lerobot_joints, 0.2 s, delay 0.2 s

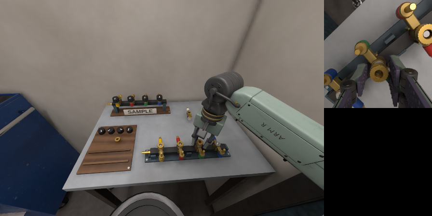R joints 119 103 -63 130 -62 102 -109, 426 -248 86, 0 1 -100, 81 58 0, 31. Torso joints 586. Base. Camera 237 -25 468, 73 -23 -64, -30 -95 0
{"j1.pos": 119.3, "j2.pos": 102.8, "j3.pos": -62.7, "j4.pos": 129.6, "j5.pos": -61.7, "j6.pos": 101.7, "j7.pos": -109.3, "grip.pos": 26, "t1.pos": 586.4, "forward.pos": 0.0, "left.pos": 0.0, "turn_left.pos": 0.0}

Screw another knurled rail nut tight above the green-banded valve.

{"j1.pos": 119.4, "j2.pos": 103.1, "j3.pos": -62.6, "j4.pos": 129.7, "j5.pos": -61.7, "j6.pos": 101.7, "j7.pos": -147.7, "grip.pos": 17, "t1.pos": 586.1, "forward.pos": -0.1, "left.pos": 0.1, "turn_left.pos": 0.0}
